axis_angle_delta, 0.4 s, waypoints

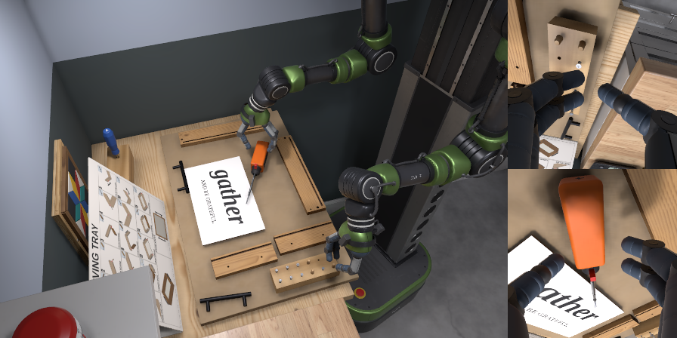R 380 -254 948, 4 23 -97, -69 71 14, 55, tips 0 -36 145, 12 36 147, -12 36 146. L 451 208 974, 25 -12 -96, 18 98 -7, 13, tips 0 14 143, 12 -16 145, -12 -15 145. Base. Camera 881 530 1951, -33 -55 -77, -84 55 -3

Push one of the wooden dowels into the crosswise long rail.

right position: 0.0 0.0 0.0; gripper: 5.5; thumb: 0.0 0.0 0.0; index: 0.0 0.0 0.0; middle: 0.0 0.0 0.0
left position: -1.3 -3.6 -1.8; rotation: 0.35 0.48 -0.80 18.8; gripper: 2.2; thumb: 0.0 0.6 0.2; index: 0.0 -0.3 0.1; middle: 0.0 -0.4 0.1
base: 0.0 0.0 0.0
